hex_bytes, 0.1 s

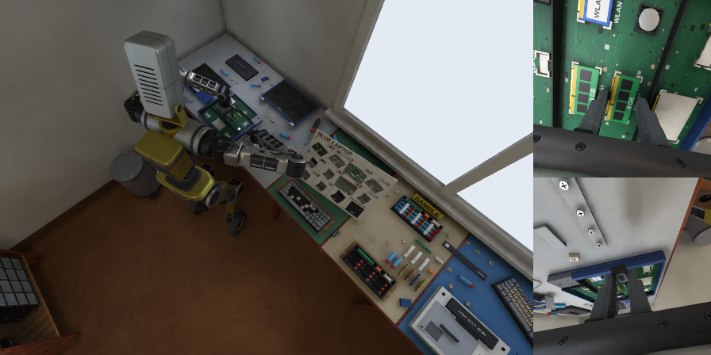R -132 1184 775, -42 77 47, -75 0 -66, 16. L -256 1243 964, 0 100 0, -75 0 -66, 39. Base. Camera 1268, -2 91 41, 100 2 0

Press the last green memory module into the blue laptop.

800800800800800800FFF8008008008008008009A9800800800
